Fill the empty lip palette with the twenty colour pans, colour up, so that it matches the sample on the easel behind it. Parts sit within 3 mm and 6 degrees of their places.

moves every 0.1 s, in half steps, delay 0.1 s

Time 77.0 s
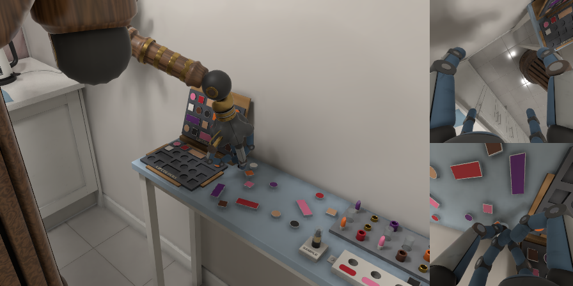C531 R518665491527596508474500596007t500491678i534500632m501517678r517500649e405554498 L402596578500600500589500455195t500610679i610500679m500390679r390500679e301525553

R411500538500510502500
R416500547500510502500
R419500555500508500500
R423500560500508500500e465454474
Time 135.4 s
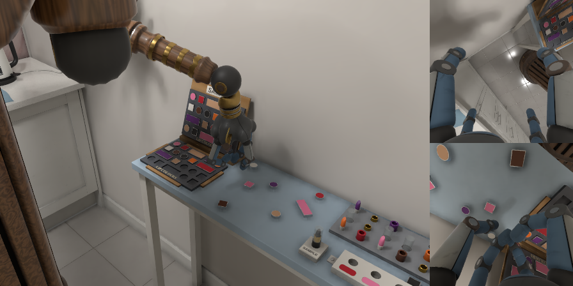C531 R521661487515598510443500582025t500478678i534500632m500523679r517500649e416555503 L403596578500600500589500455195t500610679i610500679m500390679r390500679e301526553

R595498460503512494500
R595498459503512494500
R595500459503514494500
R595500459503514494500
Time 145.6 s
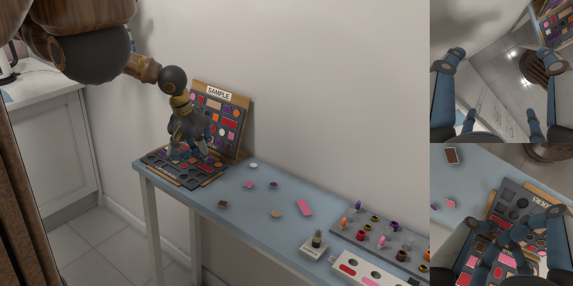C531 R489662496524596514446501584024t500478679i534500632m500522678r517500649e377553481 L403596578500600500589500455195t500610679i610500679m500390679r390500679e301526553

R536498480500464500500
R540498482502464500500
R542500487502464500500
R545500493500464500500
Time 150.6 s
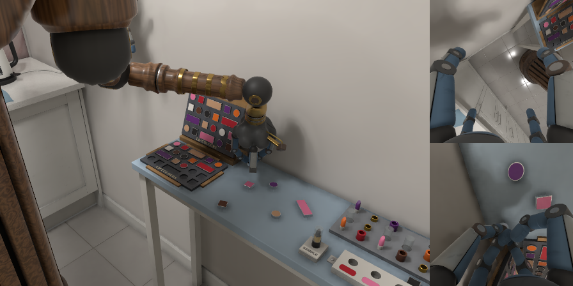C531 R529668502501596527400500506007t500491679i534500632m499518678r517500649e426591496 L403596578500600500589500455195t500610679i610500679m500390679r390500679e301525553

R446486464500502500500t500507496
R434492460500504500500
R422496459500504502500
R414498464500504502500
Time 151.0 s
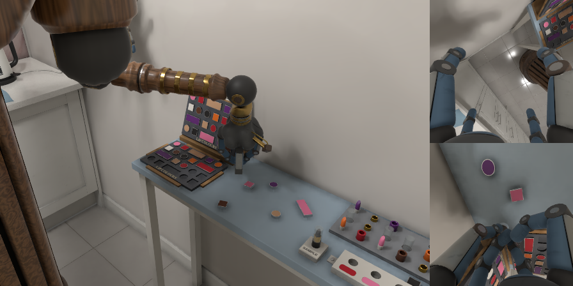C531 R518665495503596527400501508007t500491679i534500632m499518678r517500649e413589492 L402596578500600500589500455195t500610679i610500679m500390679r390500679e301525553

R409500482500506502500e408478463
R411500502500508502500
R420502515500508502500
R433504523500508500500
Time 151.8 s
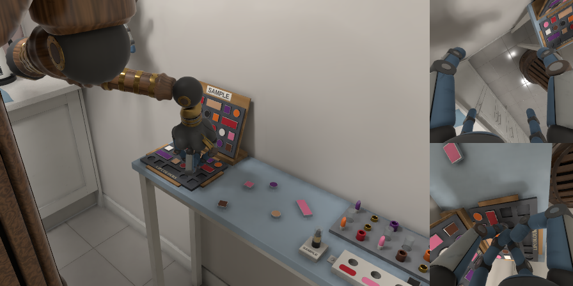C531 R485666495505596527402500518007t500492679i534500632m499518678r517500649e380576478 L402596578500600500589500455195t500610679i610500679m500390679r390500679e301525553

R492506497
R496504498
hold
hold
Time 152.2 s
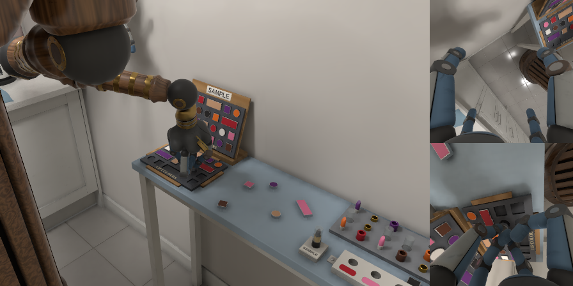C531 R482667494505596527402500519007t500492679i534500632m499518678r517500649e378576476 L403596578500600500589500455195t500610679i610500679m500390679r390500679e301525553

hold
R500504496
R500508496500502500500
R500510496e497512494
R500510498e499512494
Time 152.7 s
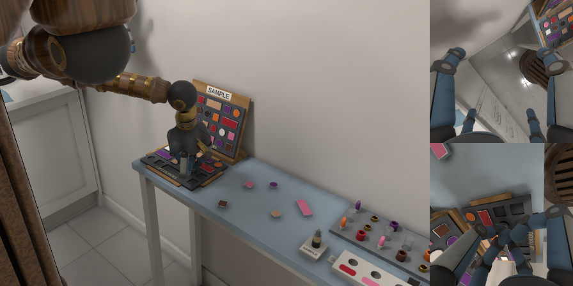C531 R482669494505596527402500520007t500492679i534500632m499518678r517500649e378576476 L402596578500600500589500455195t500610679i610500679m500390679r390500679e301525553

R500510498e502508498
R502508496e502506500
Re500504500
hold
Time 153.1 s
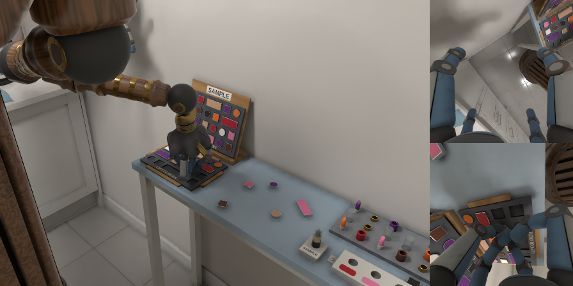C531 R482671494505596527402500520007t500492679i534500632m499518678r517500649e378578475 L402596578500600500589500455195t500610679i610500679m500390679r390500679e301526553

R500500498
hold
Rt500496500m500503500
hold
Rt500496500
Rt500495501m500503500
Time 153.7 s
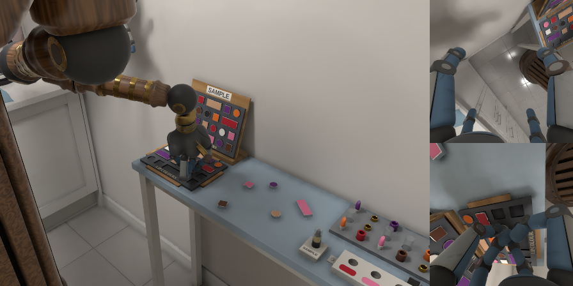C531 R482671494505596527402500520010t500490678i534500632m499519678r517500649e378578475 L403596578500600500589500455195t500610679i610500679m500390679r390500679e301526553

Rt500495500m500501500
Rt500495500
Rt500495500
Rt500495500m500500501
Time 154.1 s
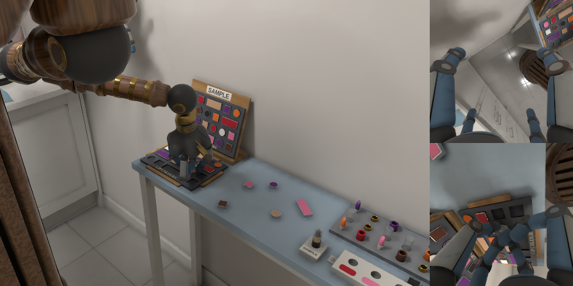C531 R482671494505596527402500520018t500484678i534500632m499522678r517500649e378578475 L403596578500600500589500455195t500610679i610500679m500390679r390500679e301526553

Rt500495500
hold
Rm501500500
hold
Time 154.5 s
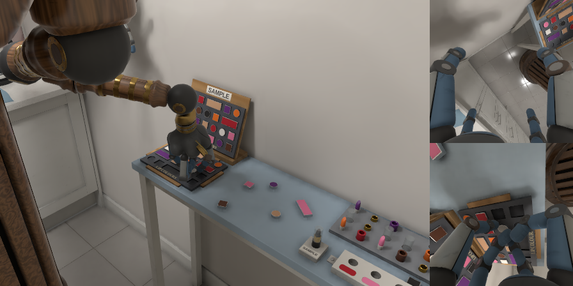C531 R482671494505596527402500520024t500478678i534500632m499522679r517500649e378578475 L402596578500600500589500455195t500610679i610500679m500390679r390500679e301526553

hold
R502492496
R507484495500502500500
R517476492498504500500
R530470487496508502500
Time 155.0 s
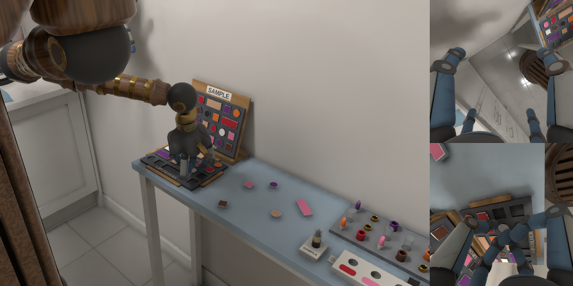C531 R483669494506596527402500520024t500478678i534500632m500522679r517500649e378578475 L402596578500600500589500455195t500610679i610500679m500390679r390500679e301526553

R548470481492512503500
R565474477490516503500
R580482473487520505500
R590488468485524506500
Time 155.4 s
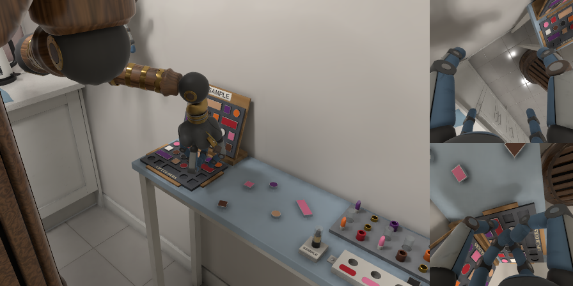C531 R493663490506598520404500529024t500478678i534500632m500522679r517500649e387575484 L402596578500600500589500455195t500610679i610500679m500390679r390500679e301526553

R595494464483526506500
R593498464485524506500e605510546
R582500469487522507500e597512535
R569504474489518507500e584512526
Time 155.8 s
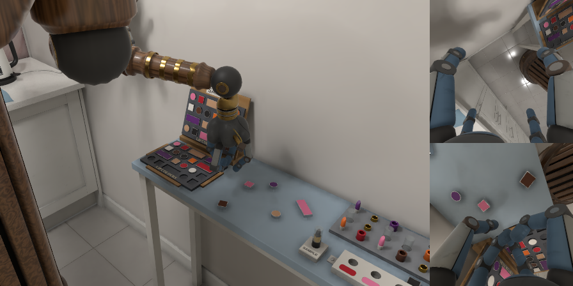C531 R513662483504600508411500546024t500478678i534500632m500522679r517500649e410575496 L403596578500600500589500455195t500610679i610500679m500390679r390500679e301526553

R551508480492514503500e563508515
R536510484496510502500e543508509
R519510490498506502500
R509508495
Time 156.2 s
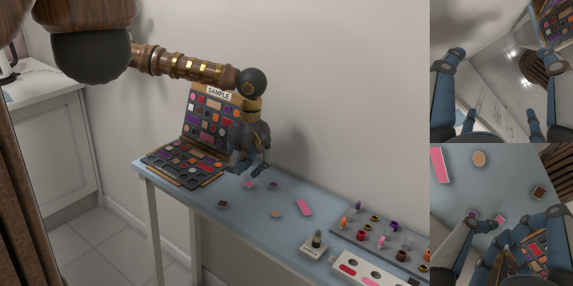C531 R525663479500600501417500556024t500478678i534500632m500522679r517500649e425577501 L403596578500600500589500455195t500610679i610500679m500390679r390500679e301526553

hold
hold
hold
hold
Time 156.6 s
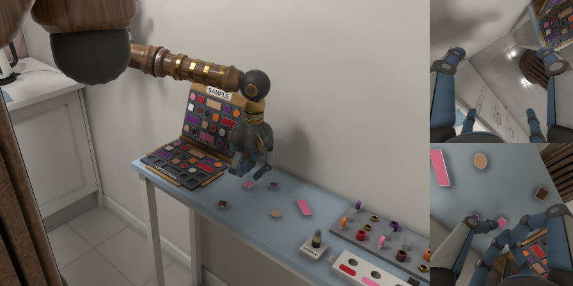C531 R526664478500600500418500557024t500478678i534500632m500522679r517500649e427578501 L402596578500600500589500455195t500610679i610500679m500390679r390500679e301526553

R500512496
R500524496500502500500
R500528498
R502528498
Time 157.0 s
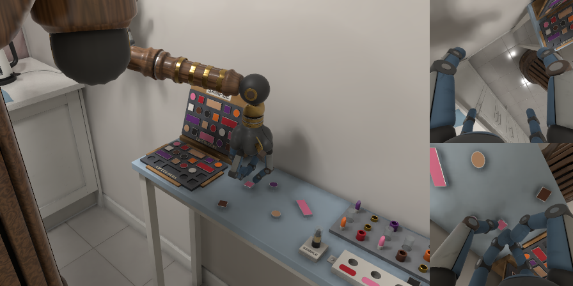C531 R526668478500600500418500558024t500478678i534500632m500522679r517500649e427579501 L403596578500600500589500455195t500610679i610500679m500390679r390500679e301526553

R500522498
R500514498
hold
hold
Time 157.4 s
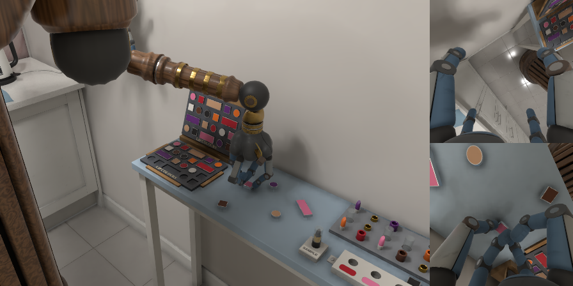C531 R526672478500600500418500558024t500478678i534500632m500522679r517500649e427581500 L403596578500600500589500455195t500610679i610500679m500390679r390500679e301526553

hold
Rt500506499m500495498
hold
Rt500506499m500495498
Rt500506499m500495498
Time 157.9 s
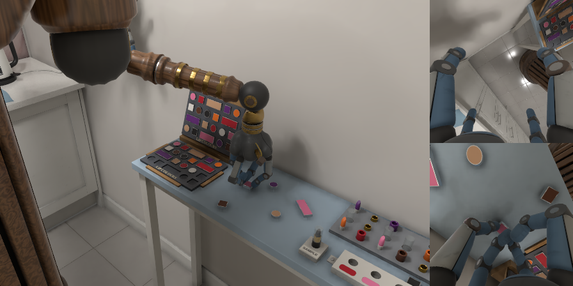C531 R526672478500600500418500558016t500483678i534500632m500518677r517500649e427581500 L403596578500600500589500455195t500610679i610500679m500390679r390500679e301526553

R500500496t500506499m500495499
Rt500506499m499496499
Rt500506499m499495499
Rm499494497
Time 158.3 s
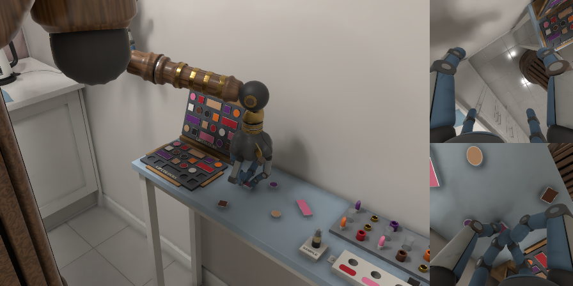C531 R526672478500600500418500558008t500488677i534500632m500516677r517500649e427581500 L402596578500600500589500455195t500610679i610500679m500390679r390500679e301526553

Rt500506498
Rt500508497
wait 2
R500500500
R500496500
R498492498
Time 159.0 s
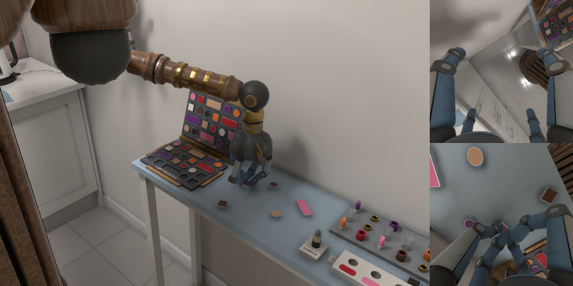C531 R526672478500600500418500558007t500491678i534500632m500518678r517500649e427581500 L403596578500600500589500455195t500610679i610500679m500390679r390500679e301526553

R496488498
R490484499
R482480502500502500500t500507497
R471480505500504500500
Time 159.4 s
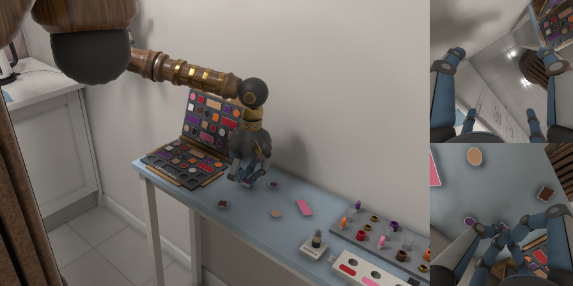C531 R525669479500600500418500558007t500491678i534500632m499518678r517500649e426579500 L403596578500600500589500455195t500610679i610500679m500390679r390500679e301526553

R459482509500504500500e455488491
R444484512500504500500
R434488515500504500500
R428494518500506500500
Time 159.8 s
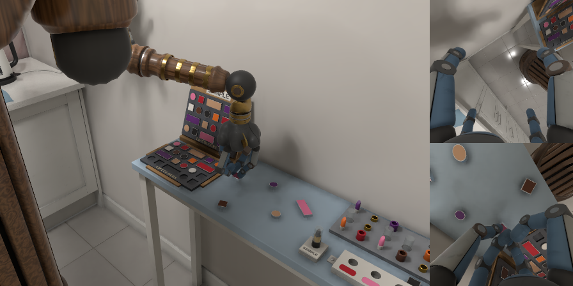C531 R516665481501600500420500560007t500491679i534500632m499518678r517500649e415576498 L403596578500600500589500455195t500610679i610500679m500390679r390500679e301526553

R423500519500506502500
R428502516500506502500
R438504513
R453506509500502500500e456490477
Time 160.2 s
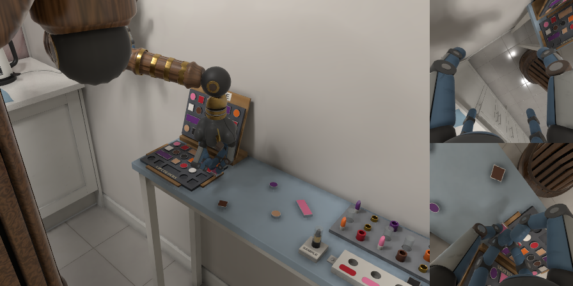C531 R499665485501600500423500564007t500491679i534500632m499518678r517500649e399569493 L402596578500600500589500455195t500610679i610500679m500390679r390500679e301526553

R465508508500504502500e468498482
R475508505e483498490
R486508502
R494506499
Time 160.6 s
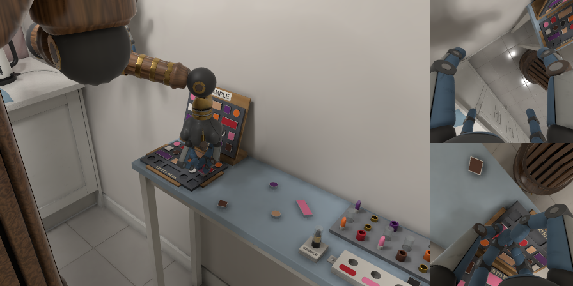C531 R491666487500600500425500566007t500491679i534500632m499518678r517500649e391568488 L402596578500600500589500455195t500610679i610500679m500390679r390500679e301526553

R498504498
hold
R500500498
hold
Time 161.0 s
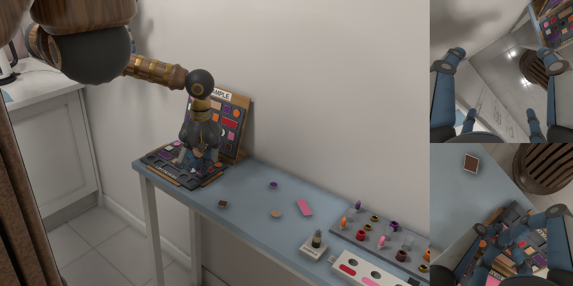C531 R489668488500600500424500566007t500491679i534500632m499518678r517500649e390568488 L402596578500600500589500455195t500610679i610500679m500390679r390500679e301526553

hold
R502502496
R502506496
R502508496
R500510496
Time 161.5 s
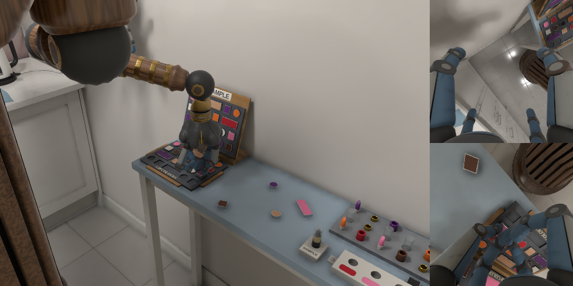C531 R490669488500600500424500566007t500491679i534500632m499518678r517500649e390568488 L403596578500600500589500455195t500610679i610500679m500390679r390500679e301526553

R500510498
R500508498
hold
hold
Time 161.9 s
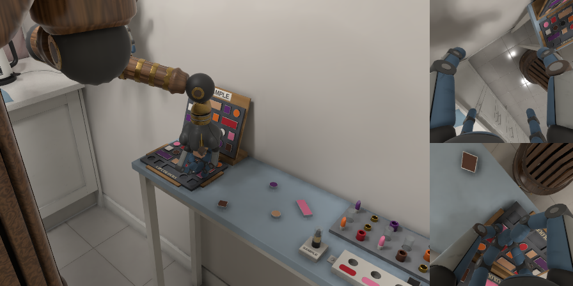C531 R490671488500600500424500566007t500492679i534500632m499518678r517500649e391569488 L402596578500600500589500455195t500610679i610500679m500390679r390500679e301526553

Rt500496500m500503500
hold
Rt500496500
Rt500495500m500503500
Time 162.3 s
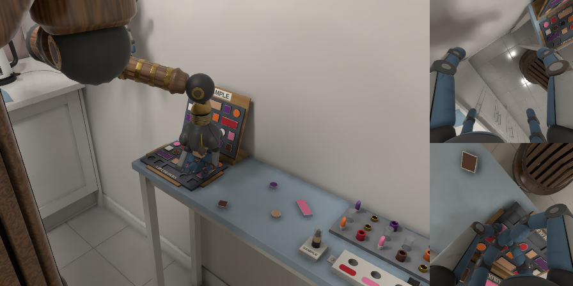C531 R490671488500600500424500566011t500489678i534500632m499520678r517500649e391570488 L403596578500600500589500455195t500610679i610500679m500390679r390500679e301526553

Rt500495500m500501500
Rt500495500
Rt500495500
Rt500494501
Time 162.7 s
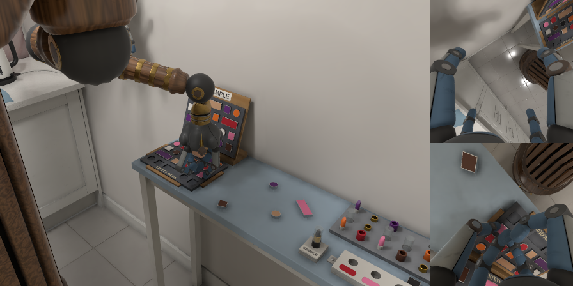C531 R490671488500600500424500566019t500483678i534500632m499522678r517500649e391570488 L403596578500600500589500455195t500610679i610500679m500390679r390500679e301526553

hold
Rm501501501
Rt500499500
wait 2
R502492496
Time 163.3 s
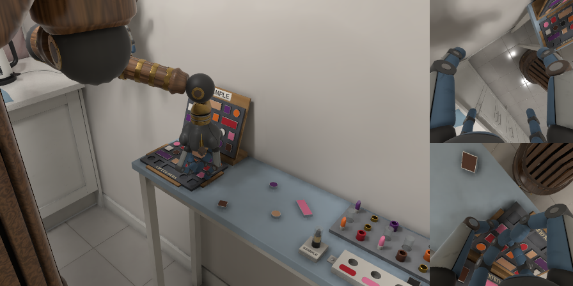C531 R490671488500600500424500566025t500478679i534500632m500523679r517500649e391570488 L403596578500600500589500455195t500610679i610500679m500390679r390500679e301526553

R505484493
R514476485
R525472479
R540472466
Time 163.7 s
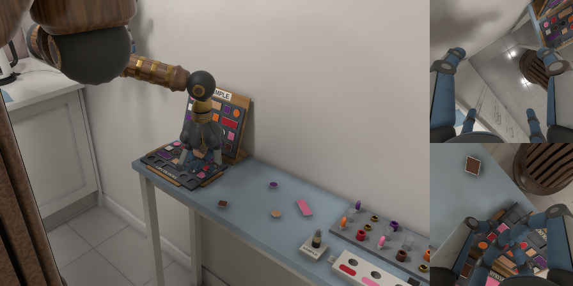C531 R491668486500600500424500565025t500478679i534500632m500523679r517500649e391568489 L402596578500600500589500455195t500610679i610500679m500390679r390500679e301526553

R553476456e547514526
R567482445e563524529
R573488438e579528531
R576494436e587534528
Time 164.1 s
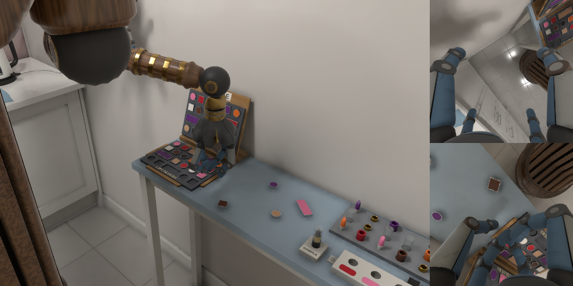C531 R502662478500600500424500565025t500478679i534500632m500523679r517500649e402571494 L403596578500600500589500455195t500610679i610500679m500390679r390500679e301526553

R578498436
R578500436500500498500
R576500436
R576500436
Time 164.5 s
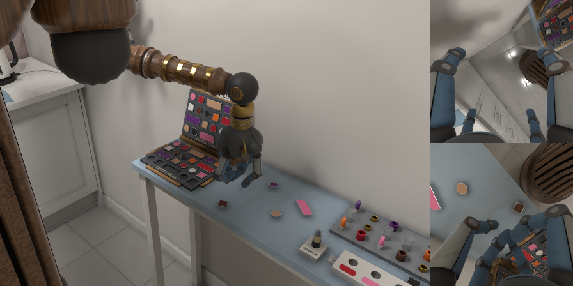C531 R520662464500600500424500565025t500478679i534500632m500523679r517500649e424578500 L403596578500600500589500455195t500610679i610500679m500390679r390500679e301526553

R576500436e600532503
R567502443e589530496
R556506452e573522494
R542508465e553518492
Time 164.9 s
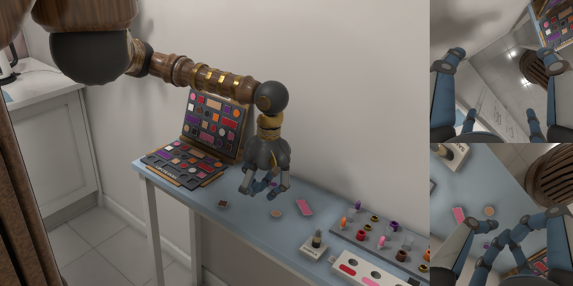C531 R536662451500600500424500565025t500478679i534500632m500523679r517500649e446584501 L403596578500600500589500455195t500610679i610500679m500390679r390500679e301526553

R529510475
R516510484
R507508491
hold
